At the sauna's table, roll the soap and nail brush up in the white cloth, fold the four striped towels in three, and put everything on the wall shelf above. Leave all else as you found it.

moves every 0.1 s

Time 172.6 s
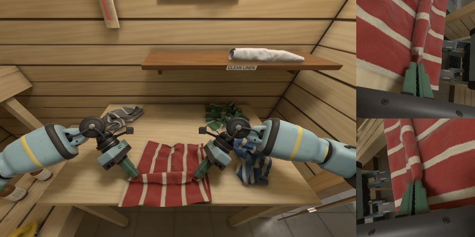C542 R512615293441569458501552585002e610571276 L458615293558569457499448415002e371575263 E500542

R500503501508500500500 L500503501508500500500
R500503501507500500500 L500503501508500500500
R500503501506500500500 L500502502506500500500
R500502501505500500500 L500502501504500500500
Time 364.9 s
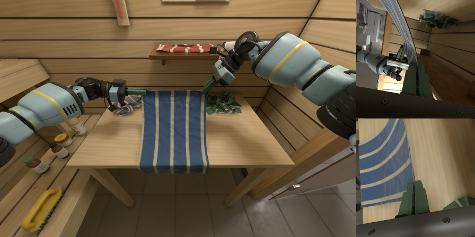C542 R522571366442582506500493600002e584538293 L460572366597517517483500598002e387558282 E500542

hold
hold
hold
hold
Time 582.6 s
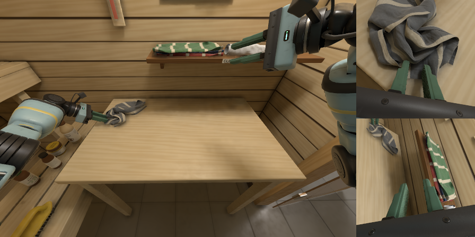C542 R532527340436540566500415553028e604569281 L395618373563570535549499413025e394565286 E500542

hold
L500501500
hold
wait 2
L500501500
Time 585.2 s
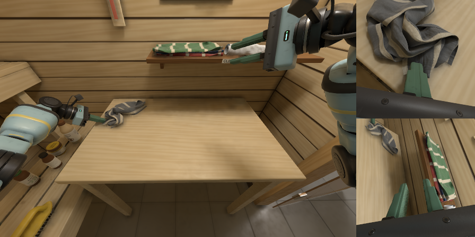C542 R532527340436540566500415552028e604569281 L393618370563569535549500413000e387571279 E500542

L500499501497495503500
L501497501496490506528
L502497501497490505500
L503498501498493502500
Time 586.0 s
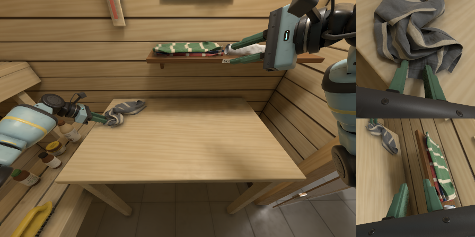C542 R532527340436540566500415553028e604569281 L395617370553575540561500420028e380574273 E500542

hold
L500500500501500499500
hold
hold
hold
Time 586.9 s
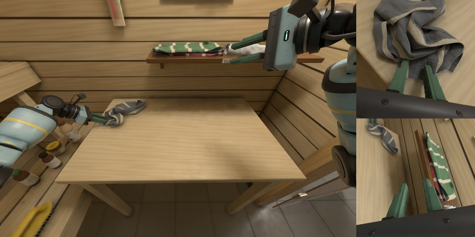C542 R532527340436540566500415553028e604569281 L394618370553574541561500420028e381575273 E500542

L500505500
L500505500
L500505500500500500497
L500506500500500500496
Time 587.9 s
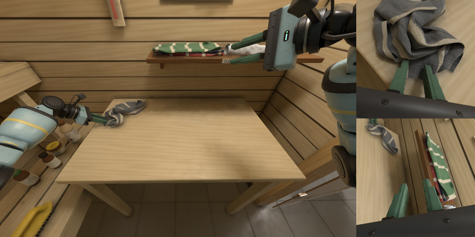C542 R532527340436540566500415552028e604569281 L394618371554574541561499421028e381575273 E500542

hold
hold
L500506500
hold
hold
L500506500499500501490
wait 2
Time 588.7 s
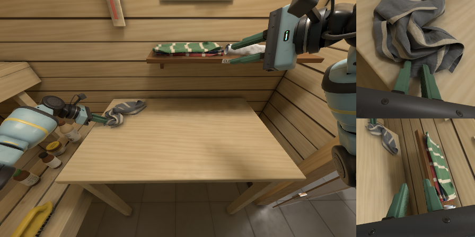C542 R532527340436540566500415552028e604569281 L394618371554574540561499421018e381575274 E500542

L500506500500500501500
L500506500500500501491
hold
hold
hold
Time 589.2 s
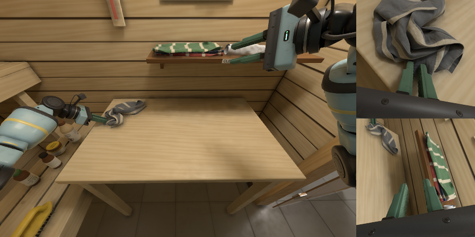C542 R532527340436540566500415552028e604569281 L394618371554573541561499421010e381575273 E500542

L499506500499500501495
L499506500499500501495
hold
hold
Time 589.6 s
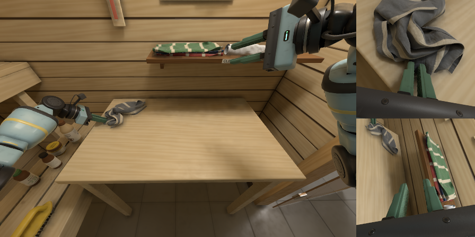C542 R532527340436540566500415552028e604569281 L394618371554574541561499421008e381575273 E500542

hold
hold
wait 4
L500500500500500500500
L501499498
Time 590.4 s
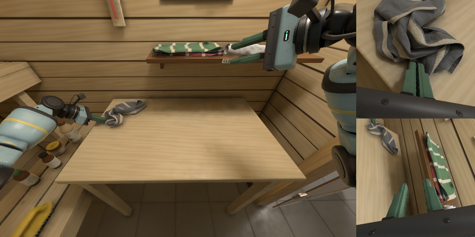C542 R532527340436540566500415553028e604569281 L394618370554574541561499421003e381575273 E500542

L502494497
L503487495501501501500
L503482495503503501500
L504482494504505502500
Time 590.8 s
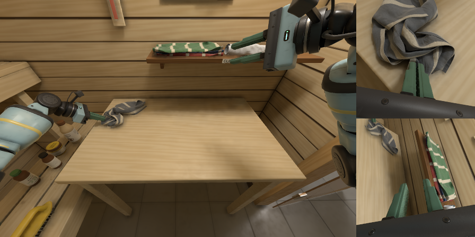C542 R532527340436540566500415552028e604569281 L395612368554573541559502419002e378575270 E500542

L505480494507508504500
L507478493510511505500
L508476492511513505500
L510476491511513505500
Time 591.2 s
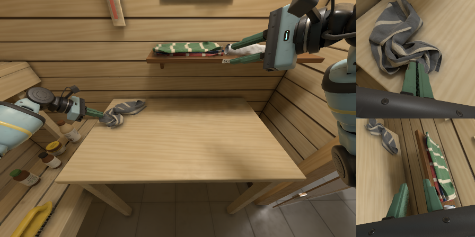C542 R532527340436540566500415553028e604569281 L399603365556571543544518412002e373574266 E500542

L511474491511513505500
L511473491511513506500
L511473491511513506500
L512474492511513505500
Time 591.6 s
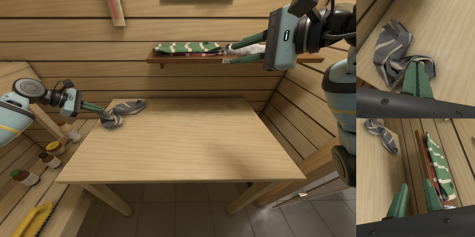C542 R532527340436540566500415553028e604569281 L404591361558569543524536410002e370572263 E500542

L511474492511513505500e494492496
L511475493511512506500
L510476493512512506500
L510476494512512506500
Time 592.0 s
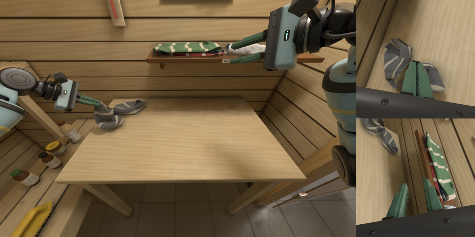C542 R532527340436540566500415553028e604569281 L408582359560567544506551414002e368569262 E500542

L510476494512512506500
L510477495512511506500
L510477495512511505500
L509477495513511505500
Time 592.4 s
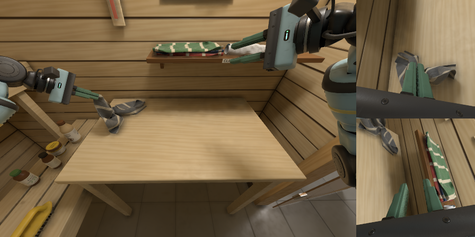C542 R532527340436540566500415553028e604569281 L413570356562564546485567427002e367567262 E500542

L510477495513511506500
L510477495512511506500
L510477495512512506500
L510478495512512506500
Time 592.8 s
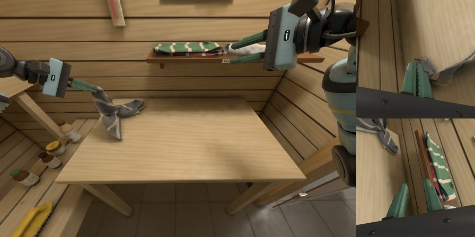C542 R532527340436540566500415553028e604569281 L417560354564561547467577445002e368565262 E500542

L510477495512511506500
L511477495512511506500
L511477495513511506500
L511478495513512506500
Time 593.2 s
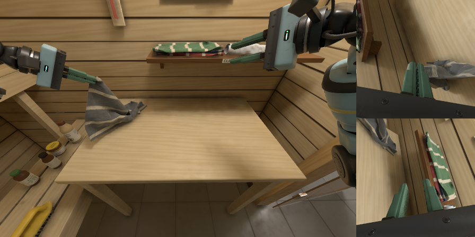C542 R532527340436540566500415553028e604569281 L421550352567558547452581467002e369563265 E500542

L511478496512512506500e503491505
L511478496512511506500
L511478496513510506500
L511478496513510507500
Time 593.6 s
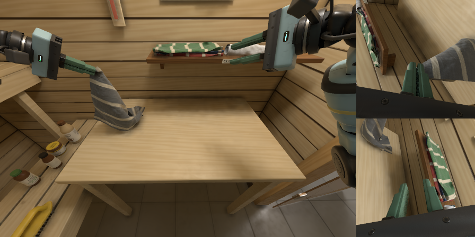C542 R532527340436540566500415553028e604569281 L426541350569556547441580491002e370560267 E500542

L511477496513510507500
L512477496513509506500
L512477496514509506500
L512478496514510507500
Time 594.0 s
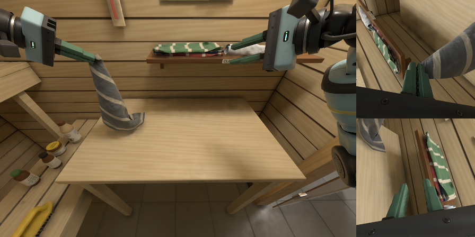C542 R532527340436540566500415553028e604569281 L431531348570553548434573516002e373556271 E500542

L512478496513510507500
L512478497513509506500
L513477497514509506500
L513477496514510506500
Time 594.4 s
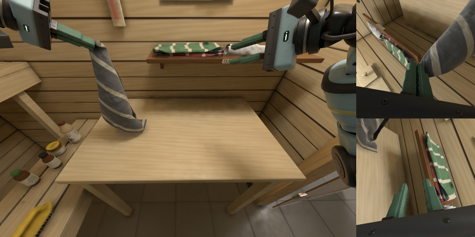C542 R532527340436540566500415553028e604569281 L437521347572550548431561539002e376552274 E500542

L513478497513510507500
L514479498513510507500
L515479498514509506500
L514479498514509506500
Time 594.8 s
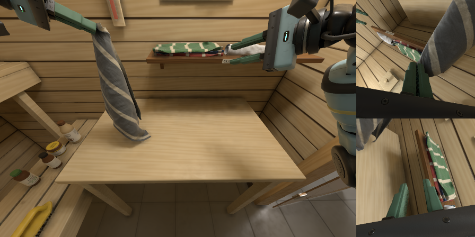C542 R532527340436540566500415553028e604569281 L442513346574548547433546558002e380548278 E500542

L514479499513509507500
L516480500513509507500
L517480500514509506500
L517480500514509506500
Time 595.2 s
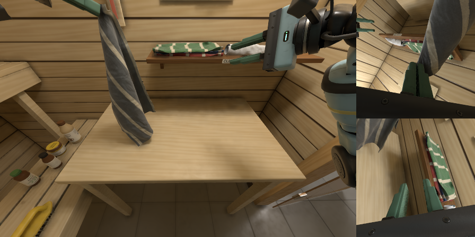C542 R532527340436540566500415553028e604569281 L450503346576546546439524576002e386542282 E500542

L518480500514509506500
L518482500513509506500
L515485500511507505500
L511490500508505504500
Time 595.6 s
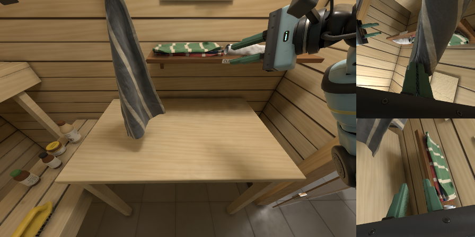C542 R532527340436540566500415553028e604569281 L457496346577544545448504585002e392537285 E500542

L506495500504503502500
hold
hold
hold
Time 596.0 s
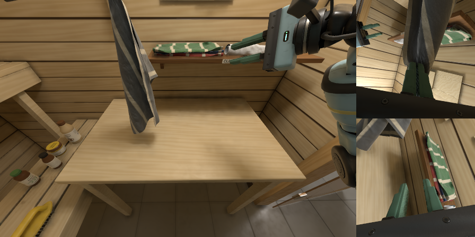C542 R532527340436540566500415553028e604569281 L458495346578544545449502586002e393536286 E500542

hold
hold
hold
hold
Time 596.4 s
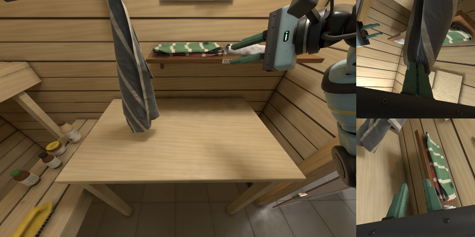C542 R532527340436540566500415553028e604569281 L457495346578544545449502586002e393536286 E500542

hold
hold
hold
hold
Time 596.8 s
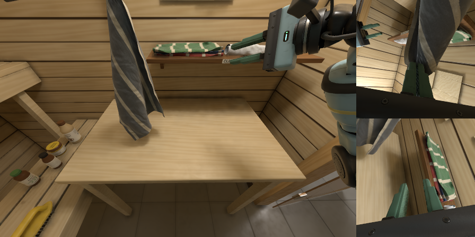C542 R532527340436540566500415553028e604569281 L457495346578544545449502586002e393536286 E500542

hold
hold
hold
hold
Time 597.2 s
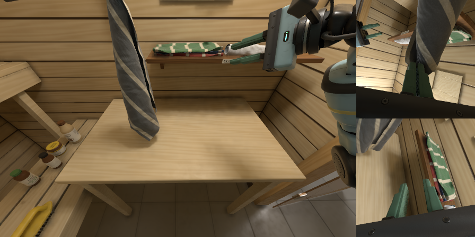C542 R532527340436540566500415553028e604569281 L457495346578544545449502586002e393536286 E500542

hold
hold
hold
hold
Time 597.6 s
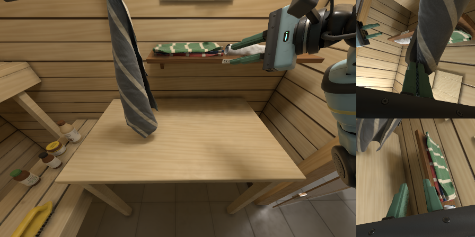C542 R532527340436540566500415553028e604569281 L457495346578544545449502586002e393536286 E500542

hold
hold
hold
hold
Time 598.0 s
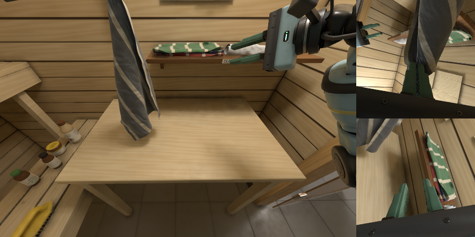C542 R532527340436540566500415553028e604569281 L457495346578544545449502586002e393536286 E500542

hold
hold
hold
hold
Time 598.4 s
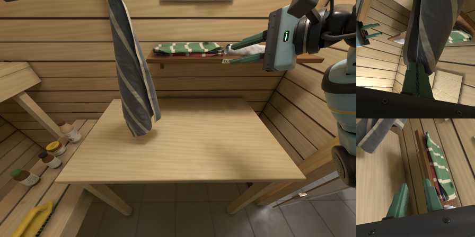C542 R532527340436540566500415553028e604569281 L457495346578544545449502586002e393536286 E500542

hold
hold
hold
hold
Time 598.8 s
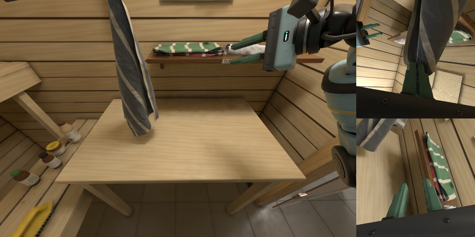C542 R532527340436540566500415553028e604569281 L457495346578544545449502586002e393536286 E500542

hold
hold
hold
hold
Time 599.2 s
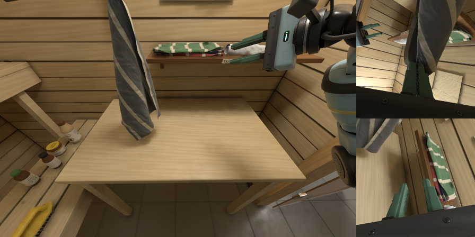C542 R532527340436540566500415553028e604569281 L457495346578544545449502586002e393536286 E500542

hold
hold
hold
hold
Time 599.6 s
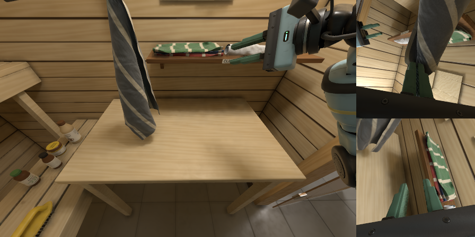C542 R532527340436540566500415553028e604569281 L457495346578544545449502586002e393536286 E500542

hold
hold
hold
hold
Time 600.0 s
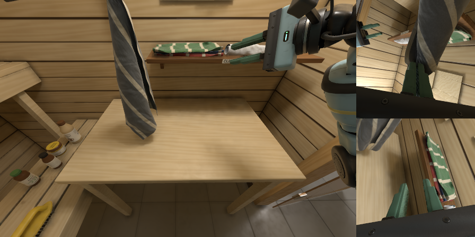C542 R532527340436540566500415553028e604569281 L457495346578544545449502586002e393536286 E500542

hold
hold
hold
hold
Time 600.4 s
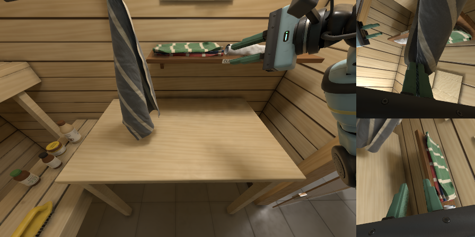C542 R532527340436540566500415553028e604569281 L457495346578544545449502586002e393536286 E500542

hold
hold
hold
hold
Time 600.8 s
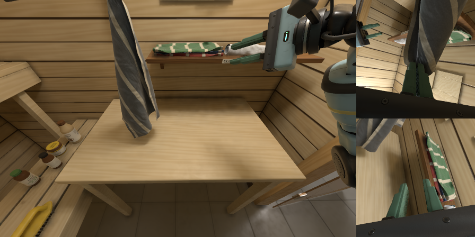C542 R532527340436540566500415553028e604569281 L457495346578544545449502586002e393536286 E500542

hold
hold
hold
L499499500497499499500
